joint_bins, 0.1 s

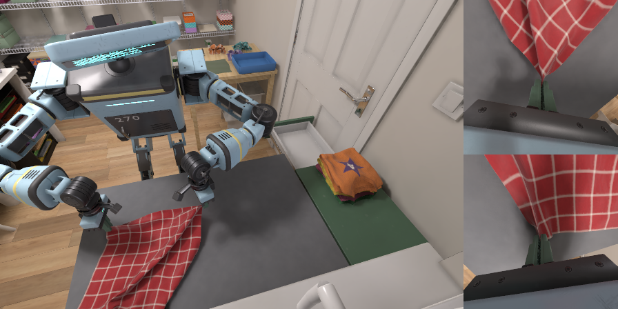R joints 104 36 -89 106 -107 85 -14, 488 -144 809, 6 0 -100, 99 -9 6, 2. L joints 106 45 -84 109 77 -91 -9, 492 210 849, 4 3 -100, -96 -29 -5, 3. Torso joints 384. Base. Camera 917 217 1553, -67 15 -73, 22 98 0

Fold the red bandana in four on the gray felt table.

133 130 131 130 130 130 124 0 133 127 129 131 128 122 127 12 128 128 128 128
